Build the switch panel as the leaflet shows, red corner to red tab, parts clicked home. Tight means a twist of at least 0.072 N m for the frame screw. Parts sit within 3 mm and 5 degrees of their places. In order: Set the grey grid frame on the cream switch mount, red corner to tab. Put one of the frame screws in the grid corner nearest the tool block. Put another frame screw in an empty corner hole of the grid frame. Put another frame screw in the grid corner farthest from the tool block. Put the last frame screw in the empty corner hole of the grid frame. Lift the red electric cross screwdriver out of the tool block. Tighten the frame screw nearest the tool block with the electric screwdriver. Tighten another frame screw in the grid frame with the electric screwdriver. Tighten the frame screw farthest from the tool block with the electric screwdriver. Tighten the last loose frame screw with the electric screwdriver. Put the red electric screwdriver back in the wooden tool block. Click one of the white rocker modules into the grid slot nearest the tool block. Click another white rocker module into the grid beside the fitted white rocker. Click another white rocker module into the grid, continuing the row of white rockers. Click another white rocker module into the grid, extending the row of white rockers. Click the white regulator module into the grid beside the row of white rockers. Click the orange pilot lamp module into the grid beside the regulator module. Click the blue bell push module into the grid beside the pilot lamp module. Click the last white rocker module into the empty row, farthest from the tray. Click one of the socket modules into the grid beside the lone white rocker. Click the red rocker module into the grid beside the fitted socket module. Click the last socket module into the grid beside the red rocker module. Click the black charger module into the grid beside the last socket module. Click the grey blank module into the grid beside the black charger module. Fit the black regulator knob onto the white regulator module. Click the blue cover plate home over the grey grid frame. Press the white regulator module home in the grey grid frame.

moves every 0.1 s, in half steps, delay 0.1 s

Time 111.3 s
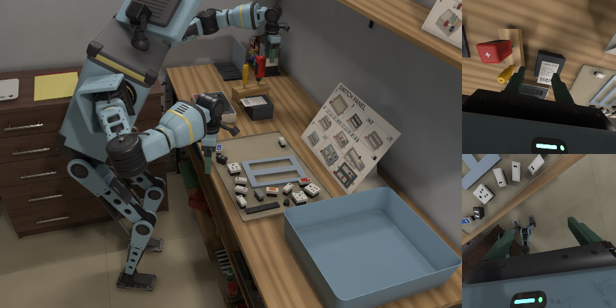C535 R489709529500600501497501400110e436664475 L552689710500600500531500405053e478652724

B503480500
B504477500
B505475500
B505472500
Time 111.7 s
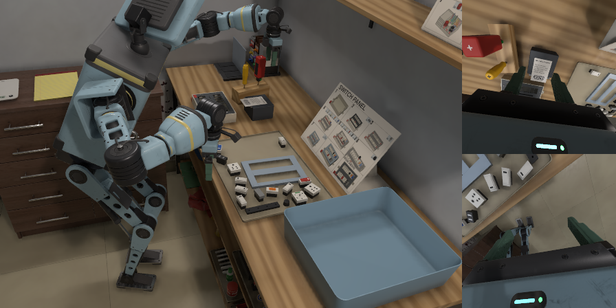C535 R490709519500600501497501400110e437664466 L553689700500600500531500405053e479652716

B505469500
B505467499
B506466499
B506464500
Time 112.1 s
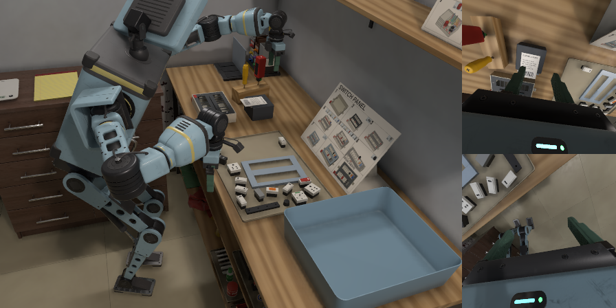C535 R492709505500600501497501400110e439664452 L555689686500600500531500405053e481652702

B506463500
B506462500
B506462500
B507462500
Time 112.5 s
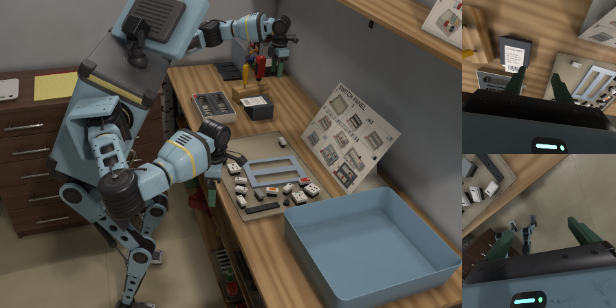C535 R494709489500600501497501400110e441664436 L557689669500600500531500405053e483652686

B507463500
B506464500
B506464500
B506466499
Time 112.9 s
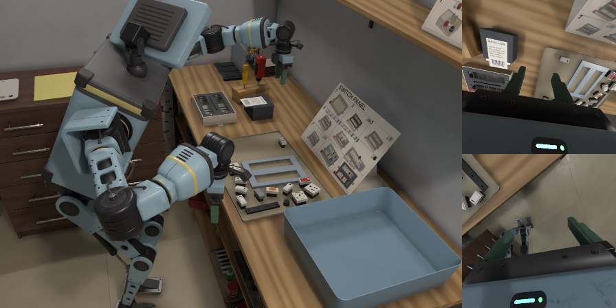C535 R497709472499600501497501400110e443664419 L560689653500600500531500405053e486652669

B505468499
B505470500
B505473500
B504476500
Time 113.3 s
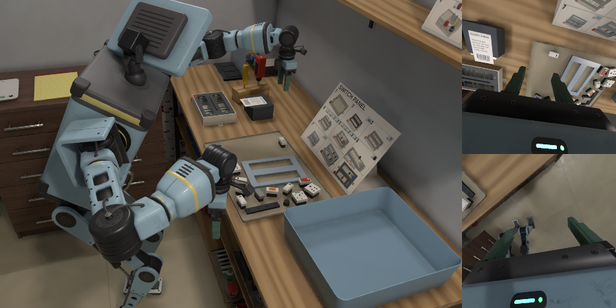C535 R498709458500600501496501400110e445664405 L561689639500600500530500405053e488652654

B503478500
B503481500
B503485500
B502489500
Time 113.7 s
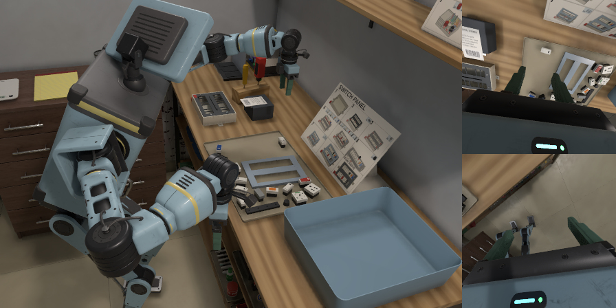C535 R499709448500600501496501400110e446664395 L563689629500600500530500405053e489652644

B501492500
hold
hold
hold
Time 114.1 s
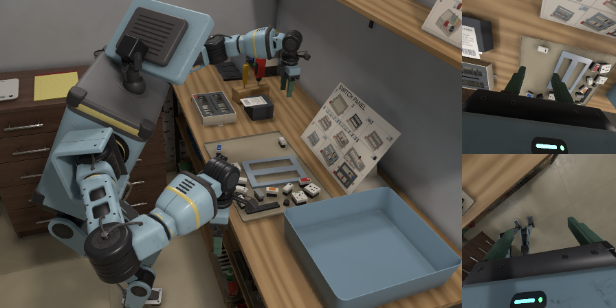C535 R500709446500600501496501400110e446664391 L563689626500600500530500405053e489652641

hold
hold
hold
L503508493
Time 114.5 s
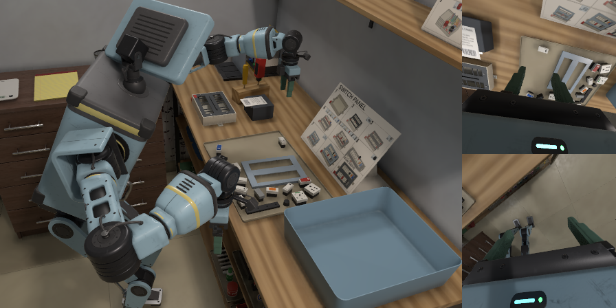C535 R500709446500600501496501400110e446664391 L563689627500600500530500405053e489652641

L504524488
L505550487
L505576487500502500500
L505600489
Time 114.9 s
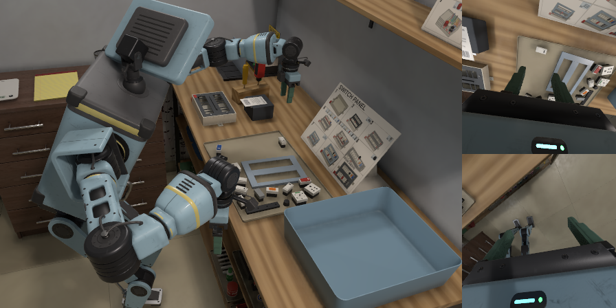C535 R500709446500600501496501400110e446664391 L564697624500600500530500405053e490654641

L503618493500502500500e500548510
L501626494e500550507
L502622496499504498500e504554502
L502608499e500548500
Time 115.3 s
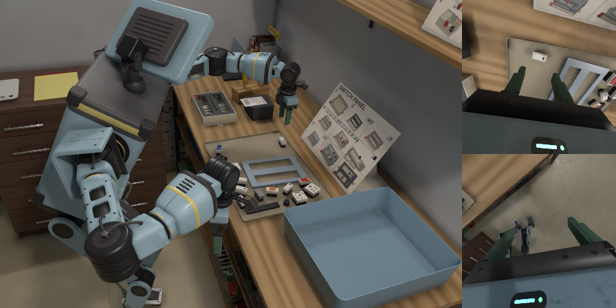C535 R500709446499600501496501400110e446664391 L564723623500600500529500404053e490665642

L500588500e501538497
L499560498
L499536498
L500516500
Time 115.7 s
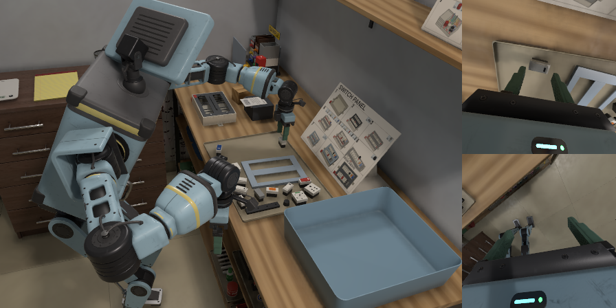C535 R500709446500600501496501400110e446664391 L565740622500600500528500404053e491674642

L500504500
hold
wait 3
L501500502
hold
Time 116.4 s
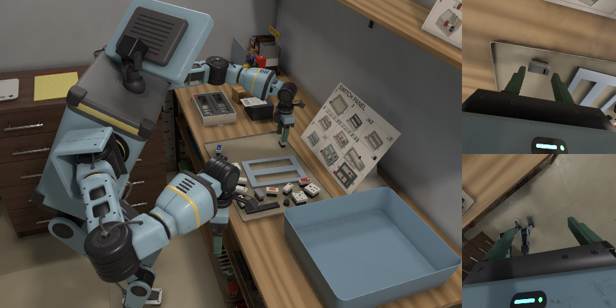C535 R500709446500600501496501400110e446664391 L565741622501600500528500404053e491675642

hold
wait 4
L504504502
L507508503501502502500
L504518502
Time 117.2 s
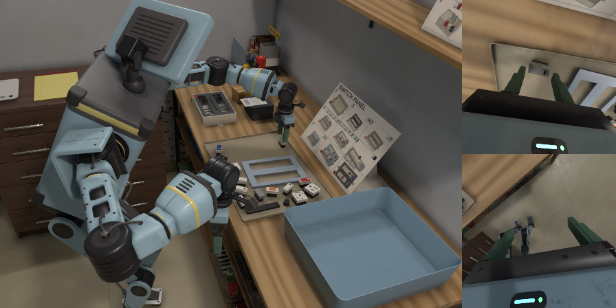C535 R500709446500600501496501400110e446664391 L565742623500600500527500404053e491675641

L501526502
L500522500
L502512499
hold
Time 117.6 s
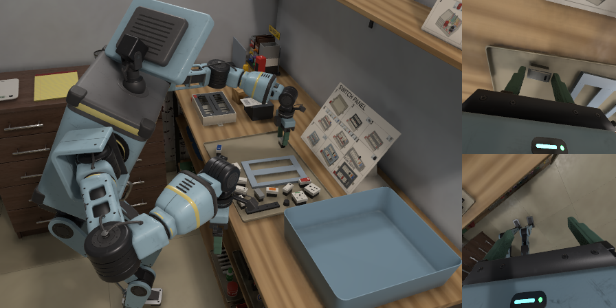C535 R500709446500600501496501400110e446664391 L566746623500600500527500404053e492677639

L500502500
L498500501500500500460
L498500501500500500460
L500500500500500500460
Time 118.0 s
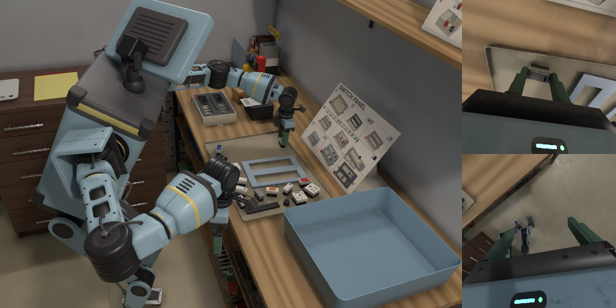C535 R500709446500600501496501400110e446664391 L566747623500600500527500404044e492678639

L500500500500500500490
L500500500500500500490
L500500500500500500490
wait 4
L500488500
L500472500
L501446502
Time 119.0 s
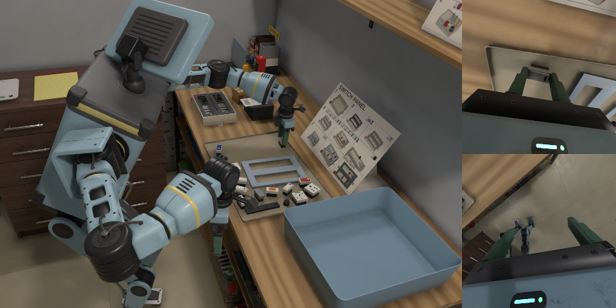C535 R500709446499600501496501400110e446664391 L566746623500600500527500404044e492677640

L498424504500498500500e498460511
L485414517500488500500
L469416536498476501500
L449426564498466501500
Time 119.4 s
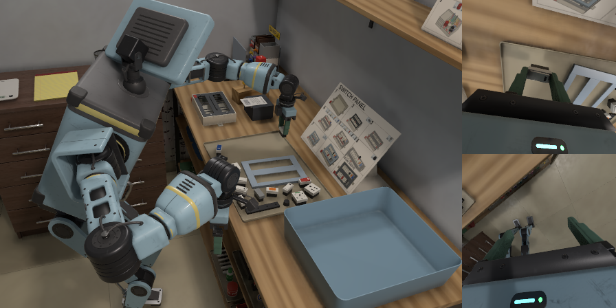C535 R500709446499600501496501400110e446664391 L564731625500600500530500405044e490670643

L431442583500456500500
L420458593500452500500e416480576
L418468597500452500500
L416478598501452502500
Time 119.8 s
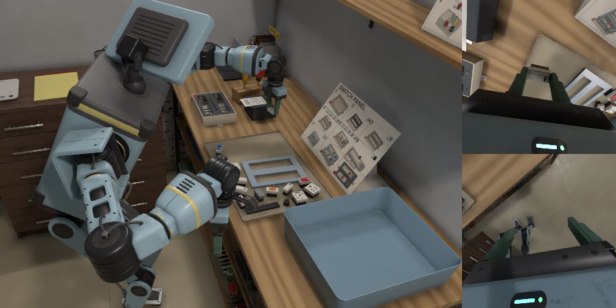C535 R500709446500600501496501400110e446664391 L550718642501600500558500419044e475664659

L416484598499452503500
L416486598498452501500
L415488599500452500500
L416490598500452500500
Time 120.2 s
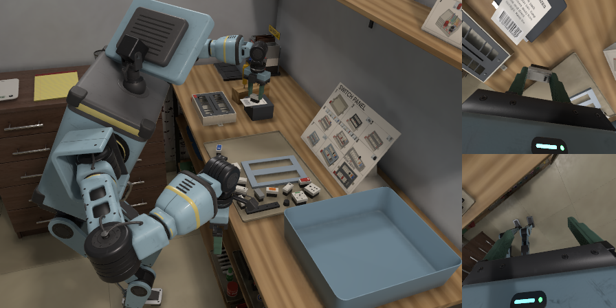C535 R500709446500600501496501400110e446664391 L532714663500600500584500445044e456665671

L416490598501452502500
L415492599501452502500
L415496599500452500500
L415504599500452500500
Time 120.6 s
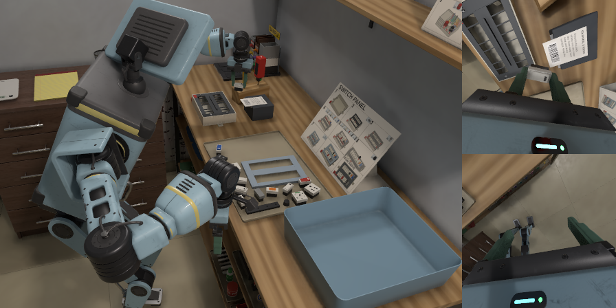C535 R500709446500600501496501400110e446664391 L514712685500600500598500479044e439668677

L418512597503452501500
L422530589503454501500
L433546577500460500500
L455560552500474500500
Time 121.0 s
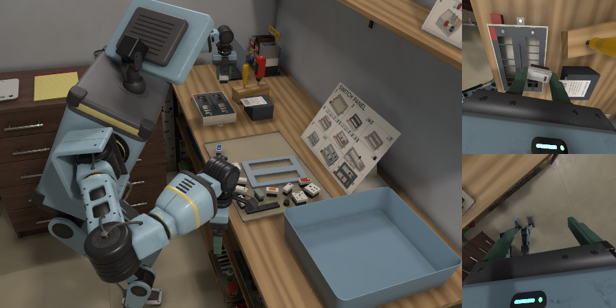C535 R500709446500600501496501400110e446664391 L496715707500600500599500516044e425670679

Re498500501 L476568528501486502500e487512499
L491554511
L498534501
L502516499
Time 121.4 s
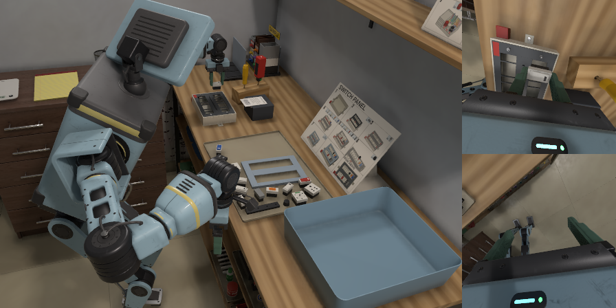C535 R500709446499600501496501400110e446664391 L490728714499600500596501529044e422672679

hold
hold
hold
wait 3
L501508497
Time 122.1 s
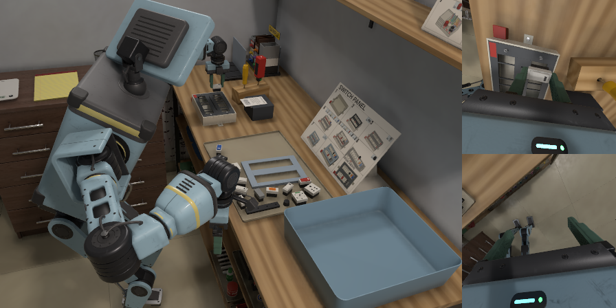C535 R500709446500600501496501400110e446664391 L490730714499600500596501529044e422672679

L501518497501498497500
L501524497
L501524497
L501524497
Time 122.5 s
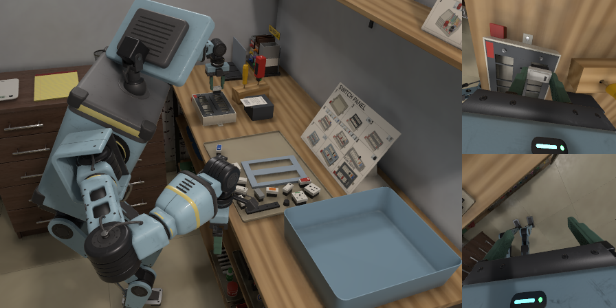C535 R500709446500600501496501400110e446664391 L490733714500600500595500530044e422672679

L502522499
L503520501
L500518500
L500514500
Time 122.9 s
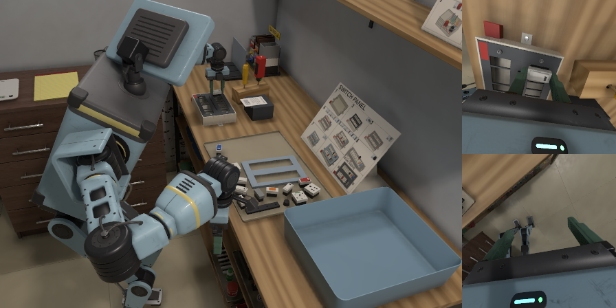C535 R500709446500600501496501400110e446664391 L490738714500600500595500530044e422672679

L500510500
L500506500
hold
hold
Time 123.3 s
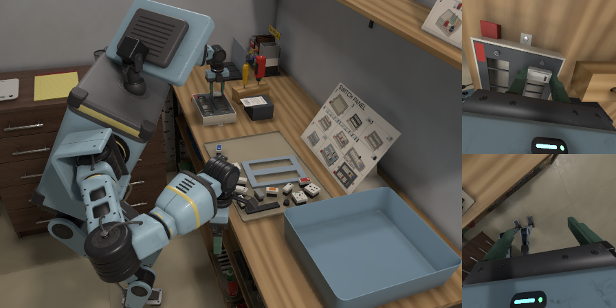C535 R500709446500600501496501400110e446664391 L490740714500600500595499530044e423672679

L500516500
L500524500
L500526500
L500522500
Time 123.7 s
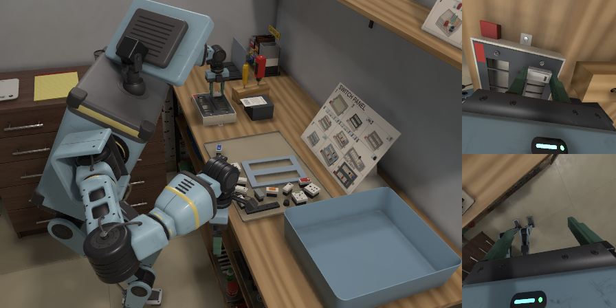C535 R499709446500600501496501400110e446664391 L490741714501600500595499530044e423672679

L500510500
L500498500
L502494499
hold
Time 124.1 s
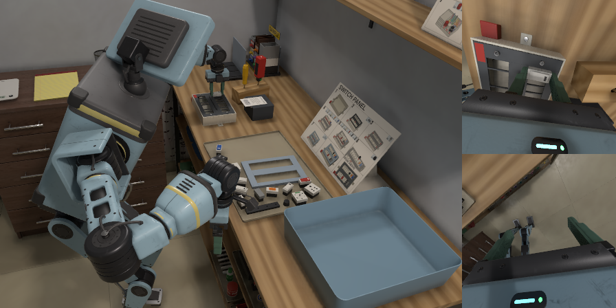C535 R500709446499600501496501400110e446664391 L490741714500600500595500530044e423672679

L502496499
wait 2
L502498499502502499510
L502498499502500499507
hold
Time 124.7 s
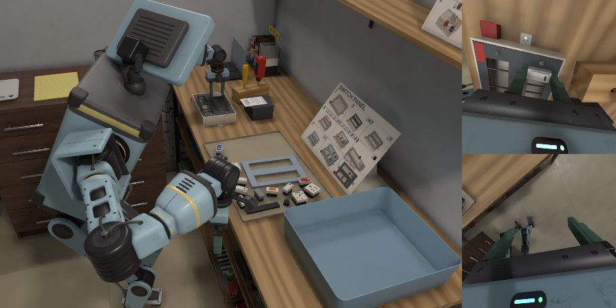C535 R500709446500600501496501400110e446664391 L490741713501600500595500530053e423672679

L498500501500500500500
hold
L498500501
hold
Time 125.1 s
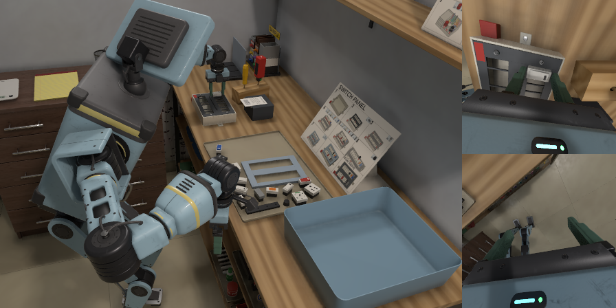C535 R500709446500600501496501400110e446664391 L490740714501600500595499530051e423672679

hold
L500488500
L499472498
L502450492500504500500
L505432479500512500503
